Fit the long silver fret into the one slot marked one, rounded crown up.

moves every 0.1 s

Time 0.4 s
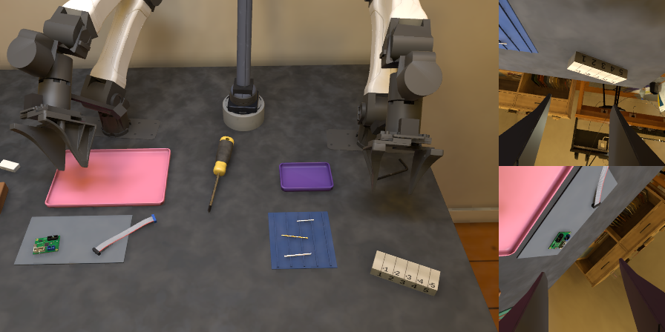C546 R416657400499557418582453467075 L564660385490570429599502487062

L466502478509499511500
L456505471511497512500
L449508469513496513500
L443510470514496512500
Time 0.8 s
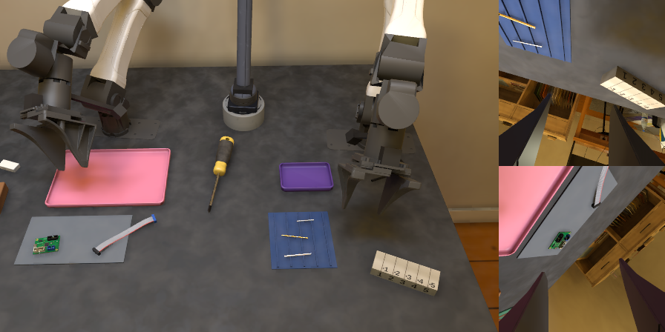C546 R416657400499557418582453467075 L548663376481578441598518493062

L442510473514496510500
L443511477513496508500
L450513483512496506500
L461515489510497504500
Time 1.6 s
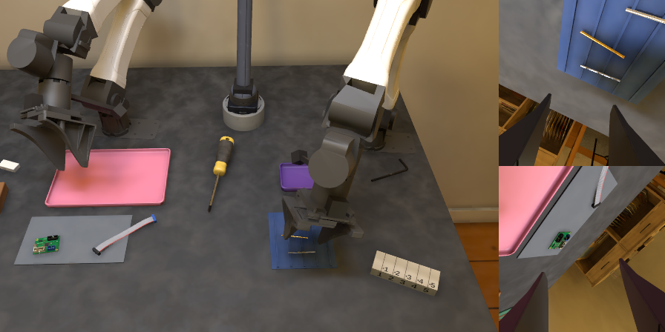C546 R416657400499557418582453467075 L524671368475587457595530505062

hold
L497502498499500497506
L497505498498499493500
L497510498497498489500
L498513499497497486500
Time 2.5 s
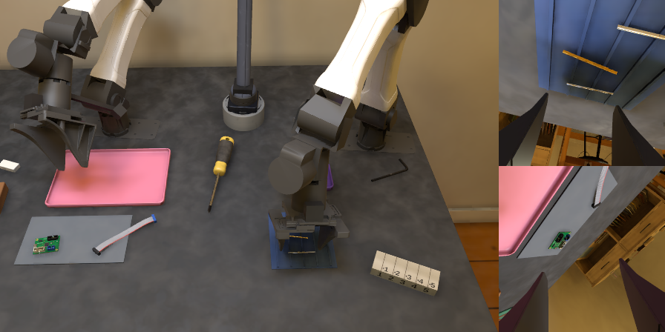C546 R416657400499557418582453467075 L523679368499588452600505507068

L498505498
hold
hold
hold
L499504499
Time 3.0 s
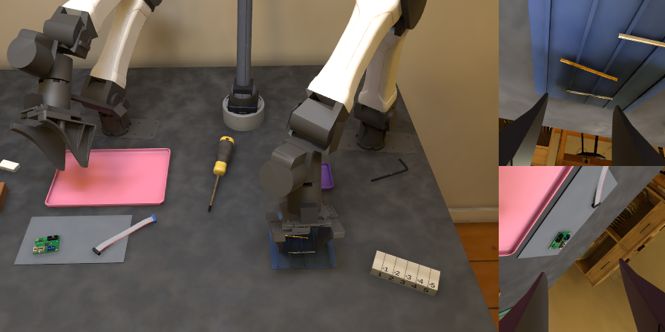C546 R416657400499557418582453467075 L523680368502588452600502508068

L500507501500499498500
L500508501
L501508502
L502508502500500498500
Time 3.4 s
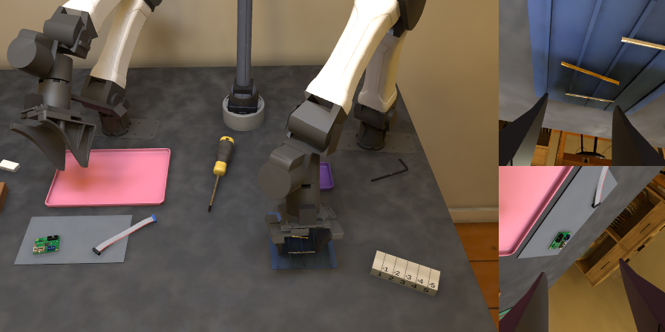C546 R416657400499557418582453467075 L523681368503587451600501508068

L502509503
L501509502
L501508501500499499497
L499506501
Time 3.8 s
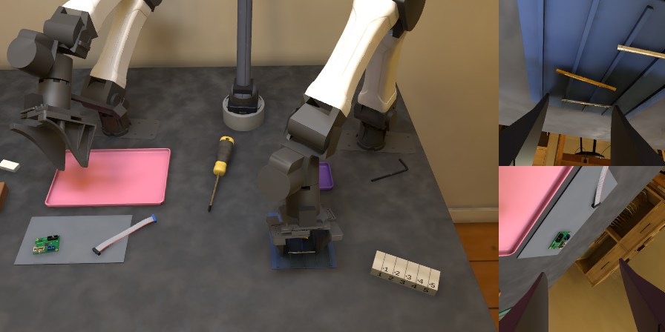C546 R416657400499557418582453467075 L524683369505587451600500509065

L497505501500500499497
L496506501
L496507501
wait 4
L496508501
hold
L496507501
L497505500
L497503499498500498500
L497501499497501498500
L498499498496501497500
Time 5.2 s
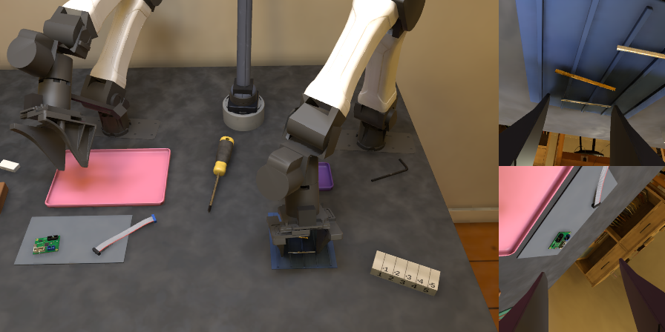C546 R416657400499557418582453467075 L524683369506587451600499509064

L498498498
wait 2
L497496497498500501500
L497494496497500502500
hold
L497494496497500502503
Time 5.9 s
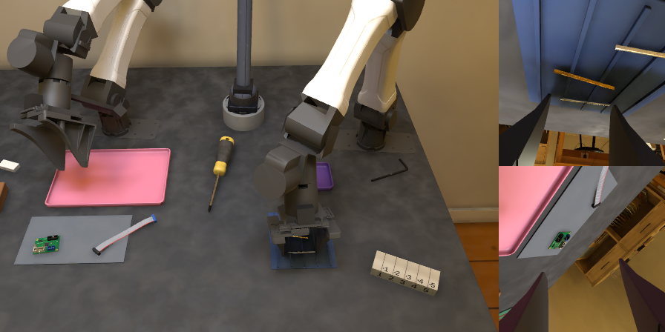C546 R416657400499557418582453467075 L524682368507586450600497509063

hold
hold
L497494497
hold
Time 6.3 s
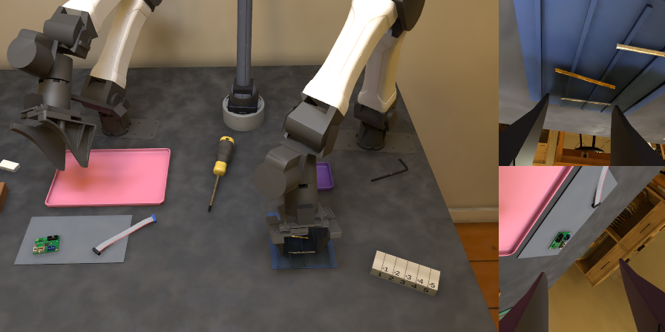C546 R416657400499557418582453467075 L524682368507586449600497509066

hold
hold
L497497497
L497498497498500501500
L498501498499500501500
L499503499500500500500
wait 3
L499504499
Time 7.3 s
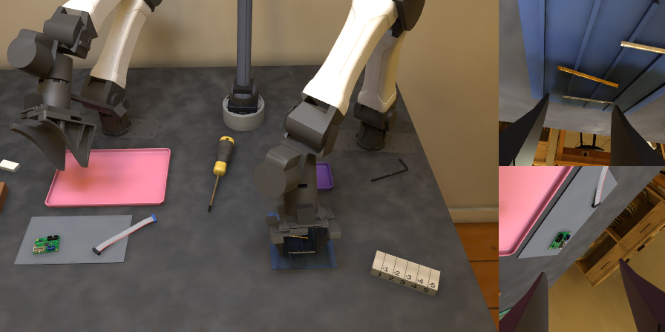C546 R416657400499557418582453467075 L523682368506586449600498509066

L499505499
hold
hold
L499504499
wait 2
L499504499500500500497
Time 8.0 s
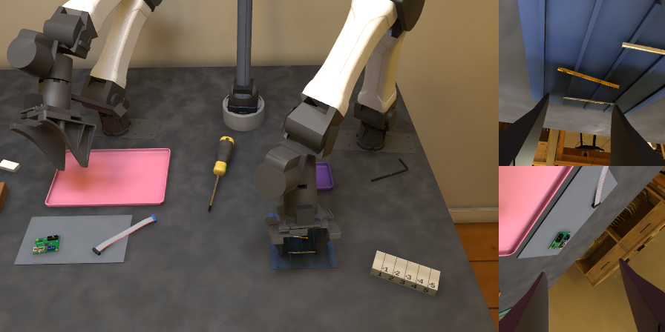C546 R416657400499557418582453467075 L524682368506586449600498509066

hold
L498504500500500500497
hold
L499504499500500500497
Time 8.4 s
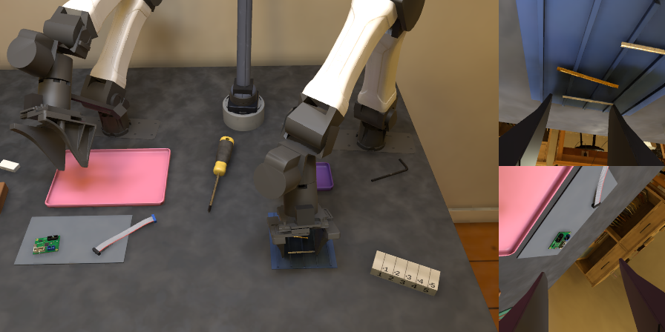C546 R416657400499557418582453467075 L524682368507585449600498509057

hold
L498504499500500500497
hold
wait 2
L499494499
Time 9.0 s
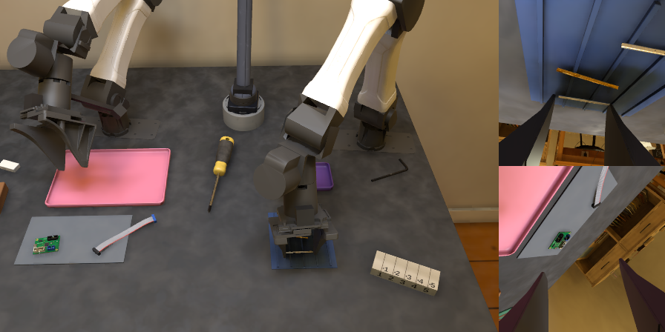C546 R416657400499557418582453467075 L524683368507586449600497509054

L499486499
L498484500504500501500
L497484499508500502506
L495487499513501504500
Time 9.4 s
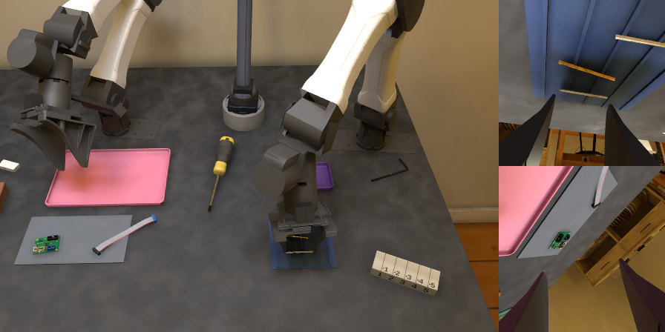C546 R416657400499557418582453467075 L524679369507588454600497508056

L497493499518501504500
L500500502521501503500
L500503504523501502500
L500503505523501502500
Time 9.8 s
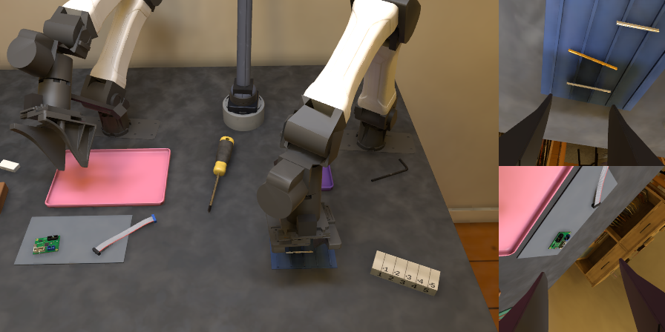C546 R416657400499557418582453467075 L523678369502597475600500507060

L499502503522501502500
L499502502518501502500
L499502501513501502500
L500502501
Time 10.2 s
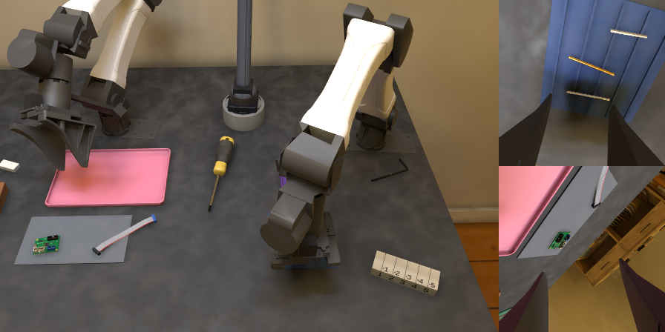C546 R416657400499557418582453467075 L522678370499600498600501506060

hold
hold
L501503500502500500462
L501505500
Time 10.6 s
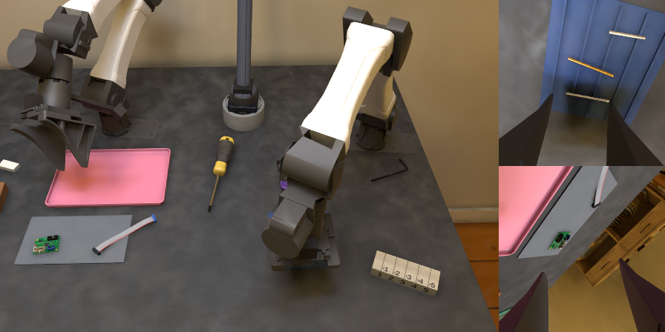C546 R416657400499557418582453467075 L521681369467594491583533544047

L501507500502501501500
L501509501502501501500
L502511501502501501500
L503514503503501500500
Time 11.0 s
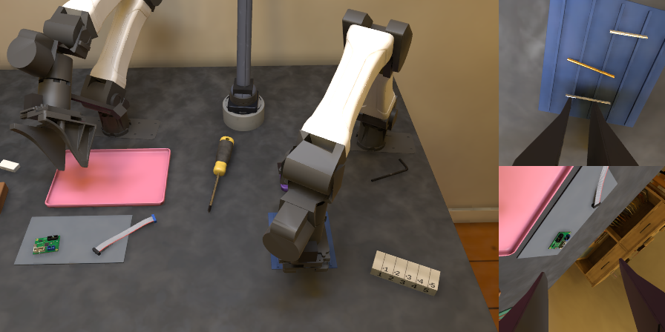C546 R416657400499557418582453467075 L522680370498600500600502505022

L504515504
L503515504503501500500
L503512503
hold
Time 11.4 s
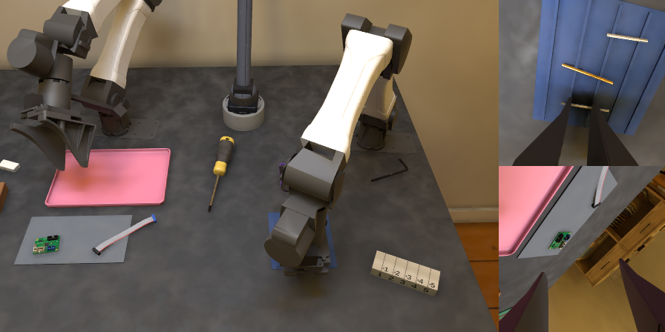C546 R416657400499557418582453467075 L523682371498600501600502504022

L502508502
hold
hold
L502508501
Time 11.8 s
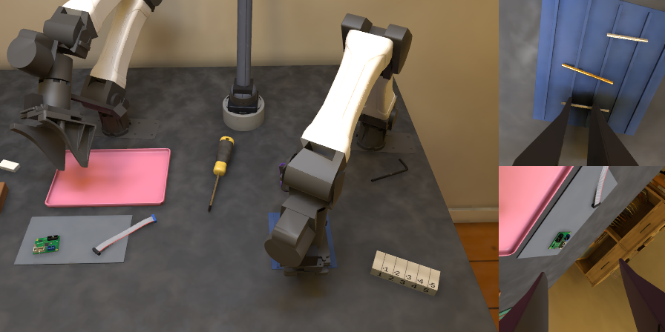C546 R416657400499557418582453467075 L523682371498600501600502504022

L502509500
L502509498
L502509497
hold
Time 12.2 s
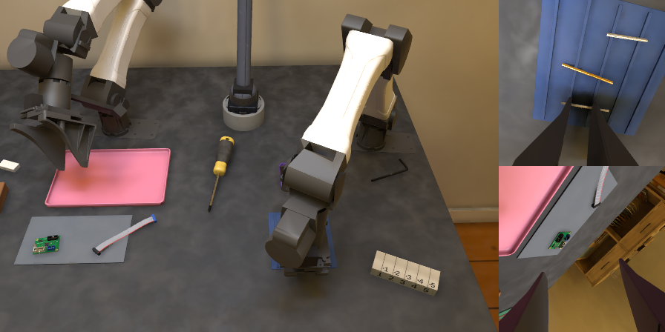C546 R416657400499557418582453467075 L523682370498600502600502504022

L501509496
hold
hold
L502508495
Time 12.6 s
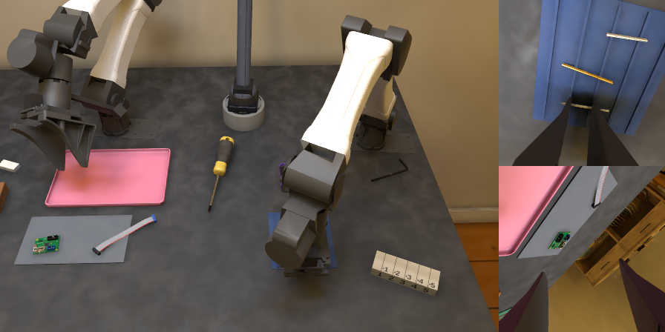C546 R416657400499557418582453467075 L523682370498600503600502504022

L502508494
L501508493
L501508493
hold
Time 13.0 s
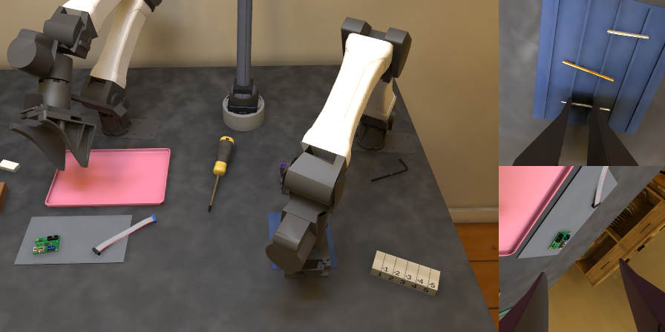C546 R416657400499557418582453467075 L523682370498600503600502504022

L501508494
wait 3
L501507494
L501502494
L502497494
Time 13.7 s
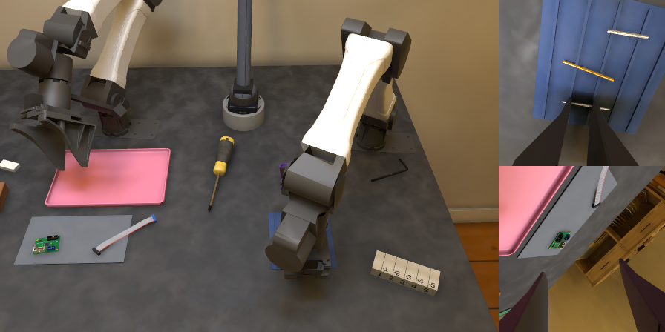C546 R416657400499557418582453467075 L523682370498600503600502504022

L502492495
L502490497500500500540
L502492498
hold
